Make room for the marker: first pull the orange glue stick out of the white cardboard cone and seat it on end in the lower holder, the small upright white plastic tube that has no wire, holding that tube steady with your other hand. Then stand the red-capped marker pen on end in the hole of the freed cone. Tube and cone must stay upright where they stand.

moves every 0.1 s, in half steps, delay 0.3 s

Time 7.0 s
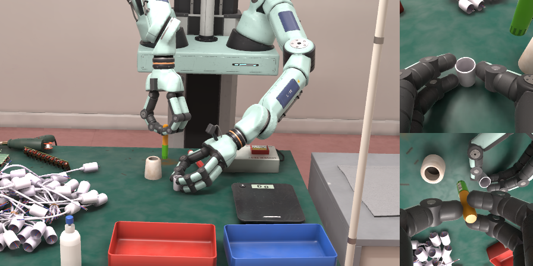C520 R483660672505598479579483441002t500485658i515510660m485510660e458557768 L493689664424547456450500587022t500522677i515478678m485478678e582627770

R524516471500500500500
R517524480
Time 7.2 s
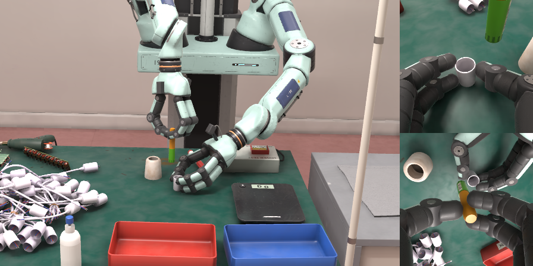C520 R487661668505598480579483441002t500485658i515510660m485510660e462565765 L493689664424547456450500587022t500522677i515478678m485478678e582626770

R506526492
R500516497
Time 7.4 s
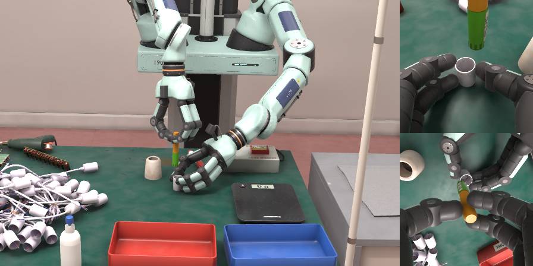C520 R490662664505598480579484441002t500485658i515510660m485510660e466573763 L493689664424547456450500587022t500522677i515478678m485478678e582626770

hold
hold
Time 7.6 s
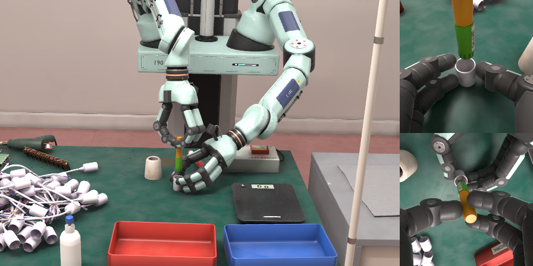C520 R491665663505598481579484441002t500485658i515510660m485510660e468581762 L493689664424547456450500587022t500522677i515478678m485478678e582626770

hold
R500506500
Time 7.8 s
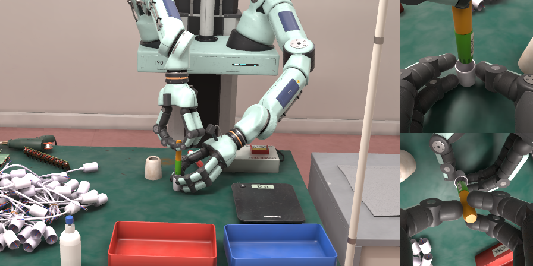C520 R491666663505598480579484441002t500485658i515510660m485510660e468582762 L493689664424547456450500587022t500522677i515478678m485478678e582626770

R501514499501500499500
R501524499
R499530499
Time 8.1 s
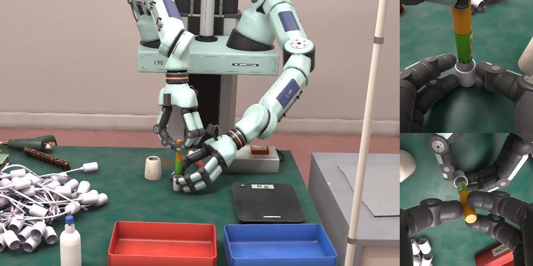C520 R491666663505598480579484441002t500485658i515510660m485510660e468582762 L493689664424547456450500587022t500522677i515478678m485478678e582627770

R500536500
R500536500
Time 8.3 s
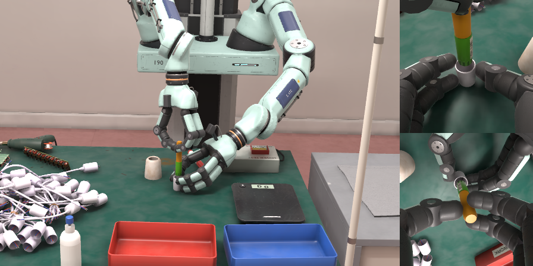C520 R491667663506598481579484441002t500485658i515510660m485510660e469584761 L493689664424547456450500587022t500522677i515478678m485478678e582627770

R500528500
R500516500
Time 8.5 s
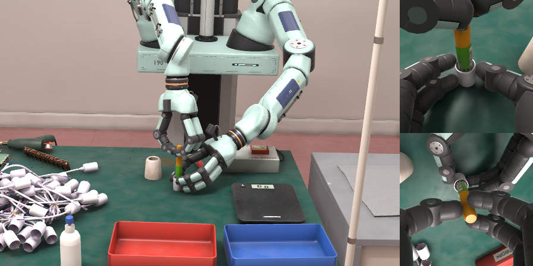C520 R491671662506598481579484441002t500485658i515510660m485510660e469587761 L493689664424547456450500587022t500522677i515478678m485478678e582627770

R500506500
hold
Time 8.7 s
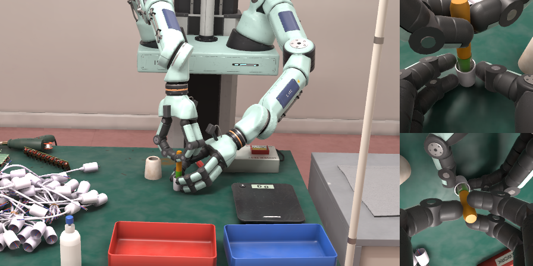C520 R491675662506598481579484441002t500485658i515510660m485510660e469590761 L493689664424547456450500587022t500522677i515478678m485478678e582627770

hold
R500502500i500498499
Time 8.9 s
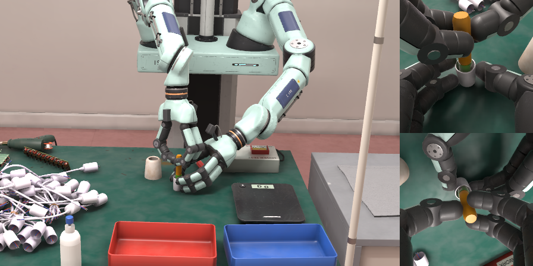C520 R491677662506598481579484441002t500485658i515510660m485510660e469591761 L493689664424547456450500587022t500522677i515478678m485478678e582627770

Rt500499500i500503500m500502500
Rt500492500i500510500m500510500
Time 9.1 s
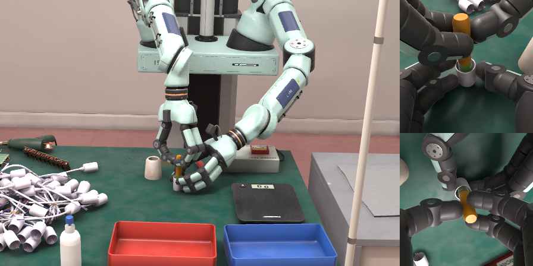C520 R491677662506598481579484441002t500485658i515510659m485510660e469591761 L493689664424547456450500587022t500522677i515478678m485478678e582627770

R500500500t500488502i500511500m500511500
Ri500513501m500514501
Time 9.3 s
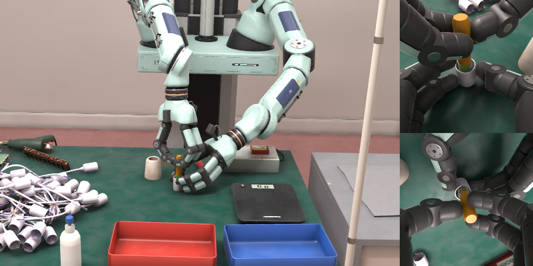C520 R491677662506598481579484441002t500485658i515510659m485510660e469591761 L493689664424547456450500587022t500522677i515478678m485478678e582627770

Rt500494501
Rm500505500
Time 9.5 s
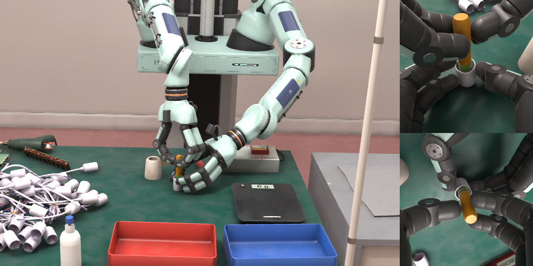C520 R491677662506598481579484441012t500481658i515515659m485515660e469591761 L493689664424547456450500587022t500522677i515478678m485478678e582627770

Rt500499499
Lt500495498i500505498m500504499
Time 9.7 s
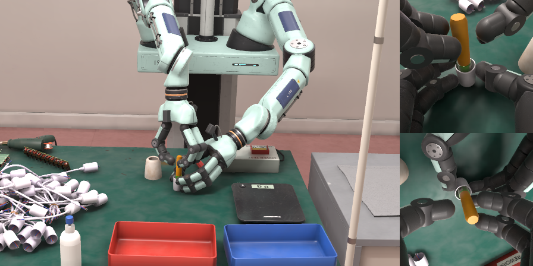C520 R491677662506598481579484441026t500474660i515523660m485523660e469591761 L493689664424547456450500587022t500522677i515478678m485478678e582627770

R500488500 Lt500498499i500502499m500502499
R499474501 Lt500501500i500499500m500499500
R501452504500506500500
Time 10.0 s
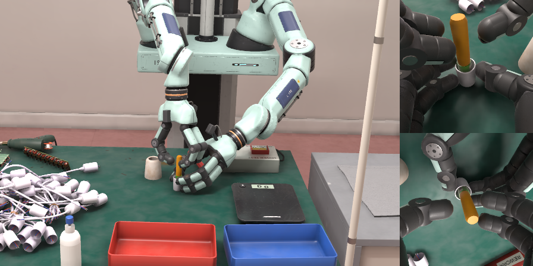C520 R491677662506598481579484441031t500472659i515526660m485526660e469591761 L493689664424547456450500587022t500522677i515478678m485478678e582627770

R504432510503514497500 Li500499500m500499500
R507442521506528494500 Lt500501500i500499500m500499500
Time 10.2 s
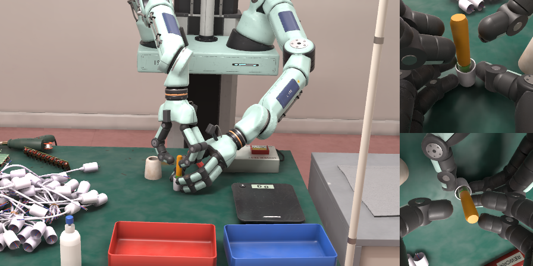C520 R491676662506598481579484441031t500472659i515526660m485526660e469591761 L493689664424547456450500587022t500523677i515478678m485478678e582627770

R511474534507544490500 Lt500502500i500498500m500498500
R512500541510552490500 L506496503t500506500i500495500m500495500
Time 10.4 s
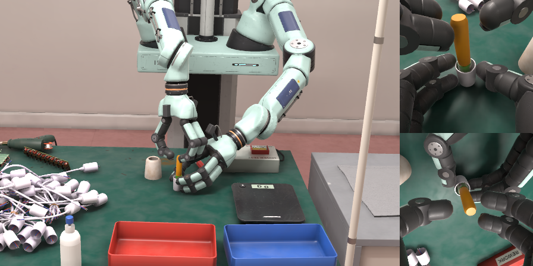C520 R491672663506598481578483440031t500472659i515526660m485526660e469586761 L493689664424547456450500587024t500524677i515477678m485477678e582627770

R514506543511556489500 L514490509t500509500i500492500m500492500
R514506543511556489500 L530482516t500510500i500491500m500490500
